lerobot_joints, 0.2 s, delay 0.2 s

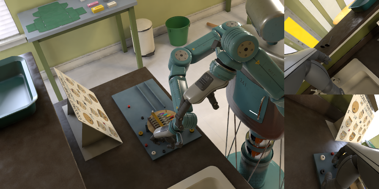R joints 96 -1 -111 69 67 -91 125, 553 -42 50, 0 0 -100, 62 -78 0, 18, tips 17 23 107, 17 68 108, 7 43 74. L joints 127 20 -56 45 63 -108 19, 564 240 525, 0 0 -100, -100 0 0, 96, tips 15 12 123, 21 -106 124, 4 -106 125. Torso joints 352. Base. Camera 876 701 1137, -25 -69 -68, -89 44 -13
{"right_j1.pos": 96.3, "right_j2.pos": -1.4, "right_j3.pos": -110.9, "right_j4.pos": 69.1, "right_j5.pos": 67.4, "right_j6.pos": -91.3, "right_j7.pos": 125.4, "right_grip.pos": 19, "right_thumb_x.pos": 16.5, "right_thumb_y.pos": 22.8, "right_thumb_z.pos": 106.7, "right_index_x.pos": 17.2, "right_index_y.pos": 68.4, "right_index_z.pos": 107.6, "right_middle_x.pos": 6.6, "right_middle_y.pos": 43.4, "right_middle_z.pos": 74.1, "left_j1.pos": 126.8, "left_j2.pos": 19.7, "left_j3.pos": -56.3, "left_j4.pos": 44.9, "left_j5.pos": 62.8, "left_j6.pos": -107.9, "left_j7.pos": 19.3, "left_grip.pos": 100, "left_thumb_x.pos": 15.2, "left_thumb_y.pos": 12.0, "left_thumb_z.pos": 123.1, "left_index_x.pos": 21.2, "left_index_y.pos": -105.6, "left_index_z.pos": 124.2, "left_middle_x.pos": 4.1, "left_middle_y.pos": -106.2, "left_middle_z.pos": 125.3, "t1.pos": 352.3, "forward.pos": 0.0, "left.pos": 0.0, "turn_left.pos": 0.0}

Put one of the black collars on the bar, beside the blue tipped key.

{"right_j1.pos": 95.3, "right_j2.pos": -1.3, "right_j3.pos": -111.3, "right_j4.pos": 68.9, "right_j5.pos": 66.6, "right_j6.pos": -90.7, "right_j7.pos": 125.8, "right_grip.pos": 14, "right_thumb_x.pos": 17.0, "right_thumb_y.pos": 26.1, "right_thumb_z.pos": 106.2, "right_index_x.pos": 17.6, "right_index_y.pos": 65.6, "right_index_z.pos": 107.0, "right_middle_x.pos": 6.6, "right_middle_y.pos": 43.3, "right_middle_z.pos": 74.2, "left_j1.pos": 126.8, "left_j2.pos": 19.7, "left_j3.pos": -56.3, "left_j4.pos": 44.9, "left_j5.pos": 62.8, "left_j6.pos": -107.9, "left_j7.pos": 19.3, "left_grip.pos": 100, "left_thumb_x.pos": 15.2, "left_thumb_y.pos": 12.0, "left_thumb_z.pos": 123.1, "left_index_x.pos": 21.2, "left_index_y.pos": -105.6, "left_index_z.pos": 124.2, "left_middle_x.pos": 4.1, "left_middle_y.pos": -106.2, "left_middle_z.pos": 125.3, "t1.pos": 352.2, "forward.pos": -0.1, "left.pos": -0.1, "turn_left.pos": 0.0}
